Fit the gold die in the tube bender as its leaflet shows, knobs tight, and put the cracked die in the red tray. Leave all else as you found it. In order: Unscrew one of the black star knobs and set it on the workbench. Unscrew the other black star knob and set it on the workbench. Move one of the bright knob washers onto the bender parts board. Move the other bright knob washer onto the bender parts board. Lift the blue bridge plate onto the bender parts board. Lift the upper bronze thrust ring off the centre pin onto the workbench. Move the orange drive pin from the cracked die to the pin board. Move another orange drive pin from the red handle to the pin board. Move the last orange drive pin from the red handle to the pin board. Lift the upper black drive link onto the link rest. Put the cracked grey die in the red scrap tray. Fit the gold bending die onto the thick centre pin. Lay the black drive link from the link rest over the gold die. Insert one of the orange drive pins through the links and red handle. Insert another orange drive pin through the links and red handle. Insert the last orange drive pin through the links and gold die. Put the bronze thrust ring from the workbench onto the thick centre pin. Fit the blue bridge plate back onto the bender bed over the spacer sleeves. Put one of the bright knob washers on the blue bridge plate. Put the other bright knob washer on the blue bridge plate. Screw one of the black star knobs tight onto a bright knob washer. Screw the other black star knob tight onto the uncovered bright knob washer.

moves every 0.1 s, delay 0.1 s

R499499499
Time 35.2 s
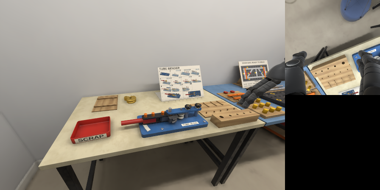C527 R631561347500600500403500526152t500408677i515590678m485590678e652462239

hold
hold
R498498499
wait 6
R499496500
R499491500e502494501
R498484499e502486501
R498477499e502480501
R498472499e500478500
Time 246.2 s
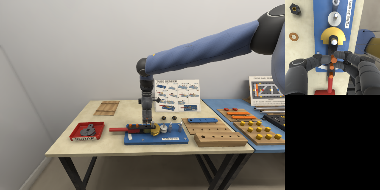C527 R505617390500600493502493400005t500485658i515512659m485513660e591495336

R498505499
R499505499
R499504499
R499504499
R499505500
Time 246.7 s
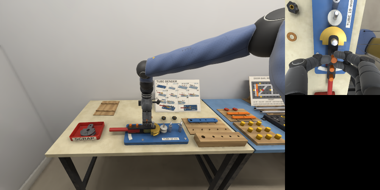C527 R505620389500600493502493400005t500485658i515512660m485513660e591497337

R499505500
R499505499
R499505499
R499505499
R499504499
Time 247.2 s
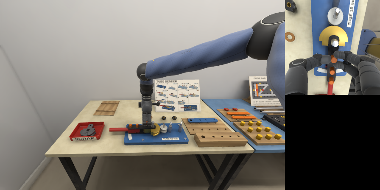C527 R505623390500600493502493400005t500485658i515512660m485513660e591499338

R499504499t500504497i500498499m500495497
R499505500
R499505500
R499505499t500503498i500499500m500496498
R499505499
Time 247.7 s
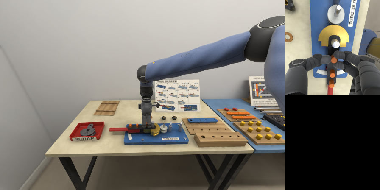C527 R505626390500600493502493400005t500485658i515512660m485513659e591501339

R499505499t500503499
R499504499
R499502499
hold
hold
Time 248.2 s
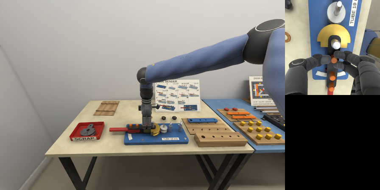C527 R505629389500600493502493400005t500485658i515512660m485513660e591503340

Rt500502499i500499500m500497499
R499498500t500501500m500499500
Rt500499500i500501500m500501500
R499496499t500498500i500502500m500502500
R499487499t500496500i500504500m500503500e500492496
R499477499t500495500i500506500m500504500e500486493
R499470499t500488500i500514500m500514499e500484492
R499471501t500484500i500517500m500517500e499486492
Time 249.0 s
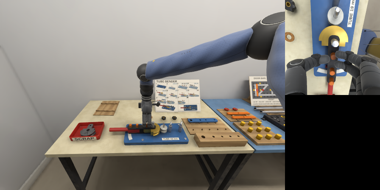C527 R505622389500600494502494400015t500480659i515518660m485518660e591499338

R501477511500500500500m500513500
R503485523501500500500t500493500
R507495539502500500500
R510505552
R512514557502500500500e478517515
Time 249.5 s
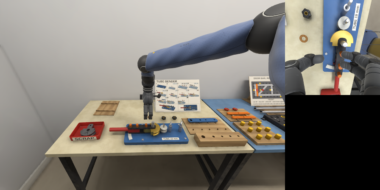C527 R507614402500600495502495400045t500466659i515533660m485532660e588495336

R511520557503500500500
R511526554504500499500
R510532549
R507537539503500500500
R505539528503500500500
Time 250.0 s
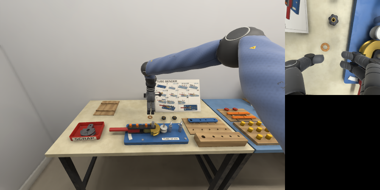C527 R513628430500600497502497400045t500465659i515533660m485533660e576506344

R503532515
R500522505
R498510500
hold
hold
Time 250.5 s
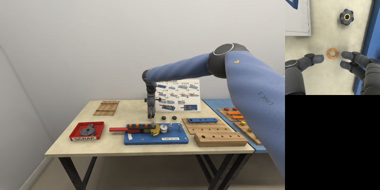C527 R514640436499600499502499400045t500465659i515533660m485533660e574517349

hold
hold
R499505499
R499511498
R499513498
R499510499
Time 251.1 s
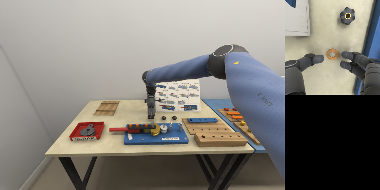C527 R514643436500600499502499400045t500465659i515533660m485533660e574519349

R499509499
R499509498e496507503
R499506499
R499501499
Rt500499501
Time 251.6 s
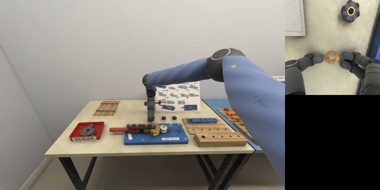C527 R514648436500600499502499400045t500465659i515533660m485532660e574521350

Rt500501500i500498500m500499500
Rt500503499i500497499m500497499
Rt500504499i500496499m500496499
Rt500504498m500498499
Rt500501499i500499500
Rt500501500i500498500m500497500
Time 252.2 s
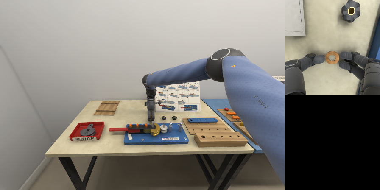C527 R514648436499600499502500400038t500469658i515529659m485529659e574521350

Rt500501500i500498500
R499500500i500497500m500497500
Rt500502500m500497500
Rt500502500i500498500
R499499499t500502500
Ri500498500m500498500
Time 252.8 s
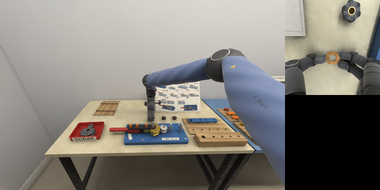C527 R514648436499600500502500400032t500471658i515526659m485526659e574521350

R499500499t500502500
hold
hold
Rt500503500i500498500m500497500
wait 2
Rt500503499
Rm500497499
hold
R499495499
R499486499
R499469494
R499455486t500504499i500497499m500496499
R500448472
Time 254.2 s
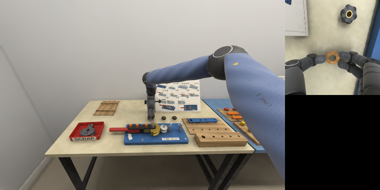C527 R514642435499600500502500400032t500471658i515526660m485526660e575517349

R501451458
R501458447e530466478
R501466440e532470477
R500475437e533476478
R500482436e532483481
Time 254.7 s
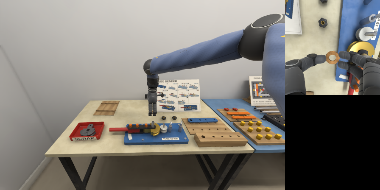C527 R515619413500600501502501400032t500471659i515525660m485525660e590498338

R500493446e526492486
R500503459e518500493
R499508476
R498507490
hold
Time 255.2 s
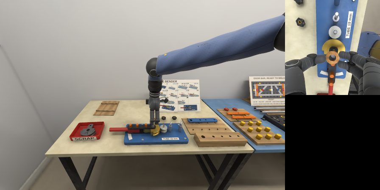C527 R516616390500600501502501400032t500471659i515525660m485525660e602493331

R499501499
hold
hold
hold
R499499500
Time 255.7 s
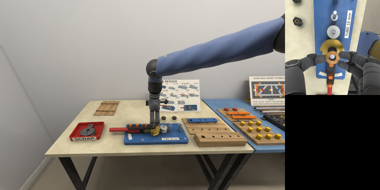C527 R516618389500600500502500400032t500471659i515525660m485525660e602494331

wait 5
R498499499
hold
hold
hold
R498500500
R497501500
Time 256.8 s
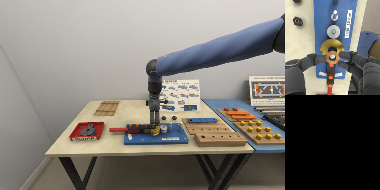C527 R516618389500600500502500400032t500471659i515525660m485525660e602494331

R497503500
R498504499
R499505499
R499504499
R499504499
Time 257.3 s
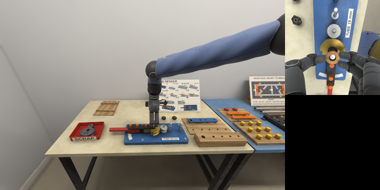C527 R515620389500600500502500400032t500471659i515525660m485525660e601496332

R498505499
R498505499
R499505500
R499505500
R499505499
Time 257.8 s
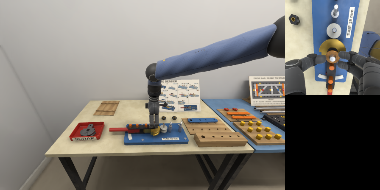C527 R515623389500600500502500400031t500471659i515525659m485525660e601497333

R498504499
R499504499
R499505499
R499505499
R498504499
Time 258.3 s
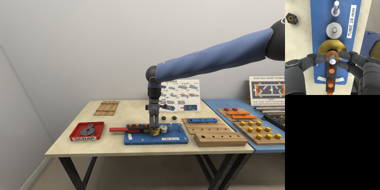C527 R515626389500600500502500400031t500471659i515525659m485525660e601499335

R499504500
R499505500
R499504499
R499502499
Rt500505498i500497500m500497499
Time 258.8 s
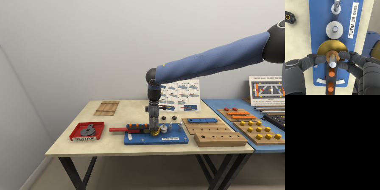C527 R515629389500600500502500400030t500472658i515525660m485524660e601501335

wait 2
Rt500502499i500498500m500498499
R499499499t500501500i500499500m500499500
Rt500499500i500501500m500501500
R499497499t500497500i500503500m500503500
R499490499t500496500i500504500m500504500
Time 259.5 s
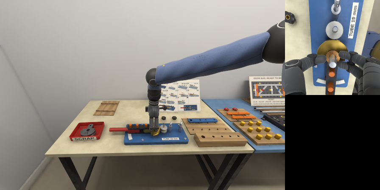C527 R515629389500600500502500400031t500472658i515526660m485525660e601501336

R498483499t500495500i500505500m500506500e499490495
R498478499t500494501i500507501m500508501e499487493
R498477499m500507501e498488494
R499477499t500497501
R502478501
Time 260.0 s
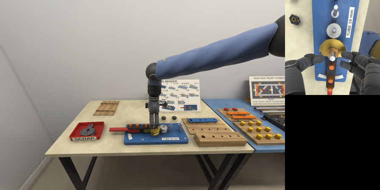C527 R515621389500600500502500400046t500465659i515533661m485533661e601496333

R514482504
R529486508
R547492514
R559497518e531501485
R565501520e531502485
